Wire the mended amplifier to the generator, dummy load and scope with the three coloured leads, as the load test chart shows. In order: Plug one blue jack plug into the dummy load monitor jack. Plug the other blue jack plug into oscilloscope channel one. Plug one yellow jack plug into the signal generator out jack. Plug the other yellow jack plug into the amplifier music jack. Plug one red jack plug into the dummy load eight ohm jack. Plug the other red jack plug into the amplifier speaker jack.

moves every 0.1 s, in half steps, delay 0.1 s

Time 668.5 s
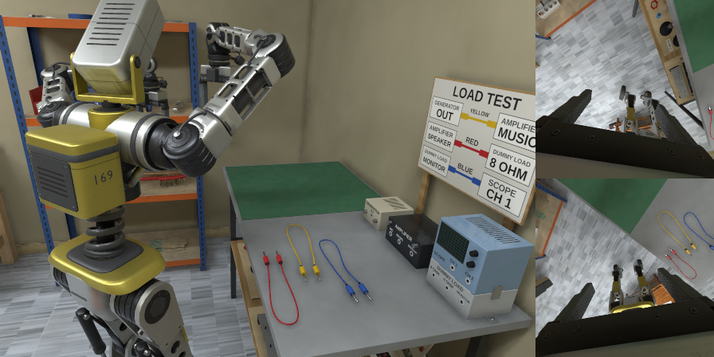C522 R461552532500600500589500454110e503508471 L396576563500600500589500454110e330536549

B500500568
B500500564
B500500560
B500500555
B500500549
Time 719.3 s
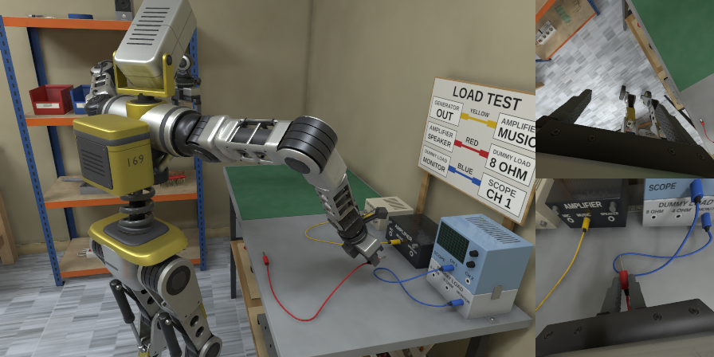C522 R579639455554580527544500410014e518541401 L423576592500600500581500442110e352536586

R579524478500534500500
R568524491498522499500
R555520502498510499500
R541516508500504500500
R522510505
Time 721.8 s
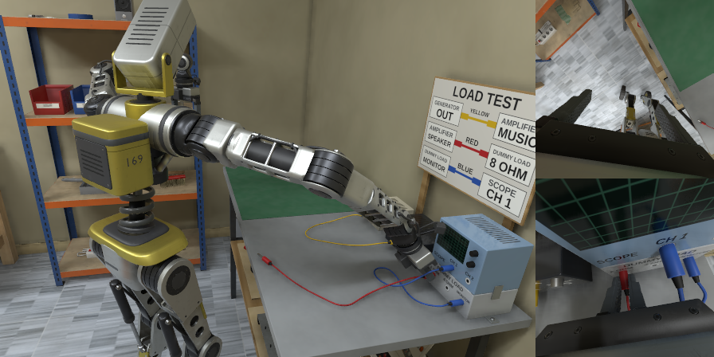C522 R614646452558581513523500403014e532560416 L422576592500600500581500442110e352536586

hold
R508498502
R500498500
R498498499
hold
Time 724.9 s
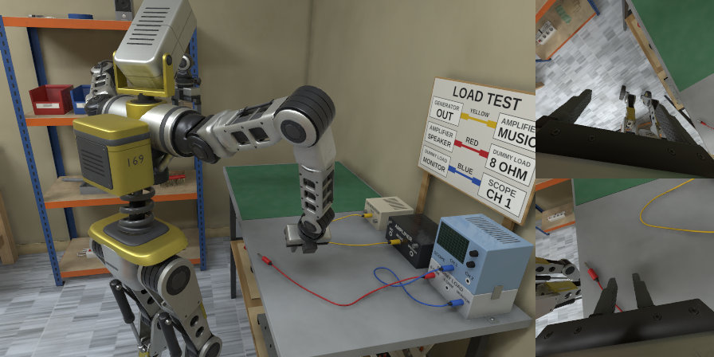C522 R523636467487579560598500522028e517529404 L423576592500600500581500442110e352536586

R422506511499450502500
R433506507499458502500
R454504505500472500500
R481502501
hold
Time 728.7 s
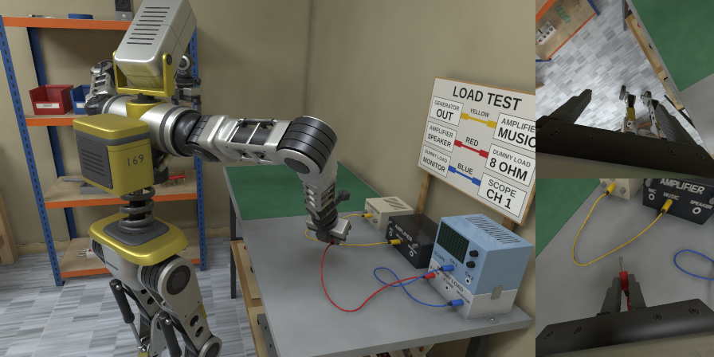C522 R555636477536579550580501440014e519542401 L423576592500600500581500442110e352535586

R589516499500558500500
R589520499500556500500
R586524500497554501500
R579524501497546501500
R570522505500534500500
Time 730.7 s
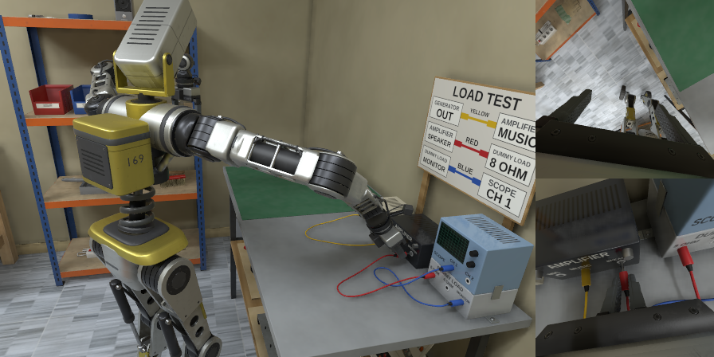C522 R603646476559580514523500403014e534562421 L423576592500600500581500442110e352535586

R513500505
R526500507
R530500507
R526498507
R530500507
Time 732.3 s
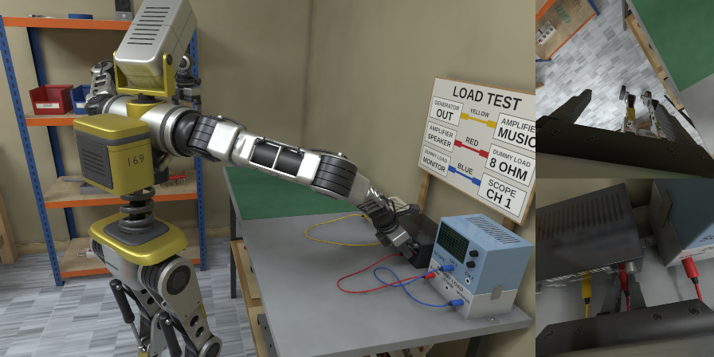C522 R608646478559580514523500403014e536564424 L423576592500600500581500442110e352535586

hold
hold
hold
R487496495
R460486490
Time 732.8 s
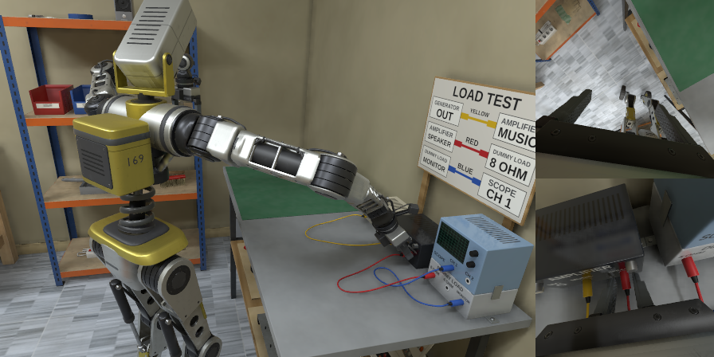C522 R608646478559579514523501403028e535564423 L423576592500600500581500442110e352535586

R443472488
R438458492
R439448500
R441436505498500499500
R443430509498500499532
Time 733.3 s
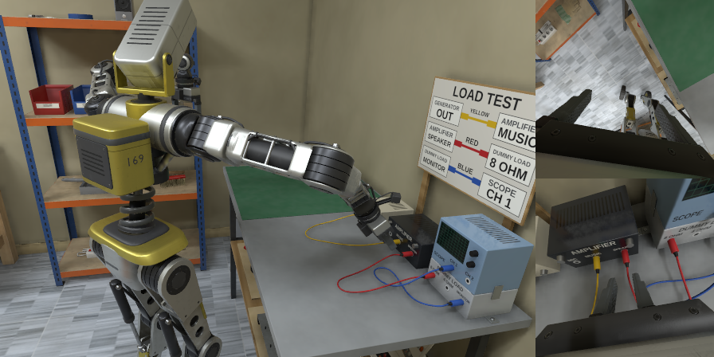C522 R592635476560579514523500403028e531557414 L423576592500600500581500442110e352535586

R443430509500500500500
R445430510
R448432509e481490476
R453442507
R463454505
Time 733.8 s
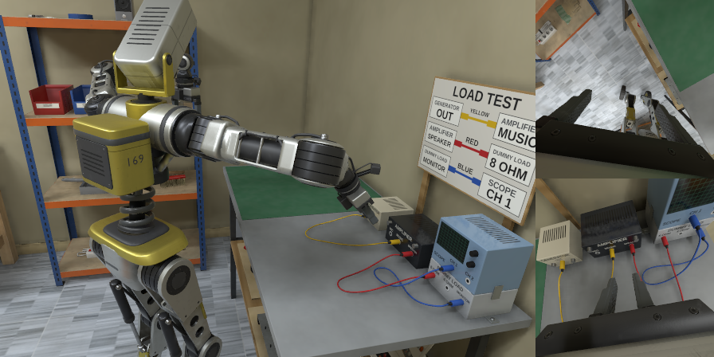C522 R577616479560579514523500403042e525550406 L423577592500600500581500442110e352536586

R478472504
R490490502
R499498502
hold
R500500500
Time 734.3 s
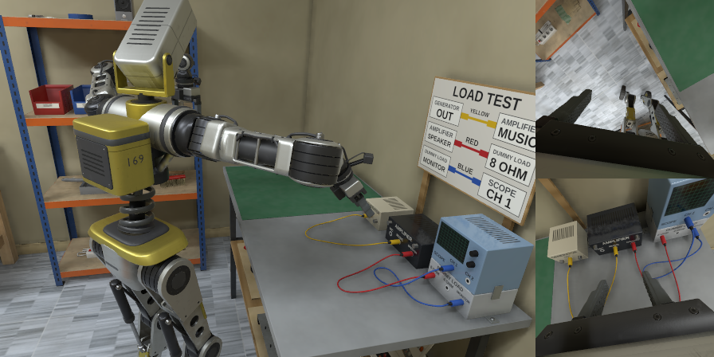C522 R573610479560579514523500403060e523549404 L423576592500600500581500442110e352536586

hold
hold
hold
hold
hold
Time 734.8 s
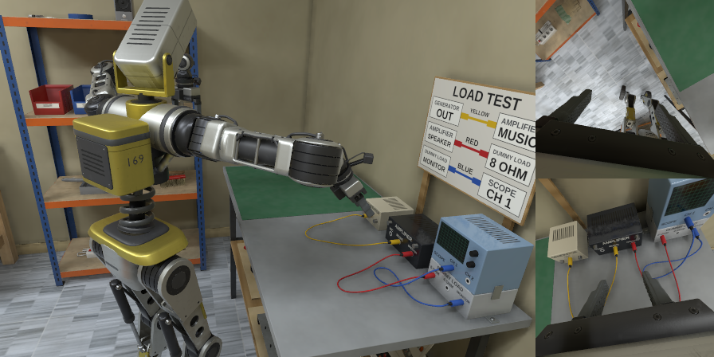C522 R573610479560579514523500403060e523549404 L423576592500600500581500442110e352536586

hold
hold
hold
hold
hold
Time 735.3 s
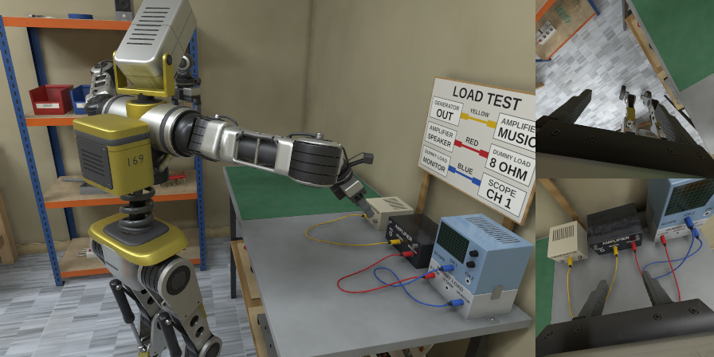C522 R573610479560579514523500403060e523549404 L423576592500600500581500442110e352536586

done
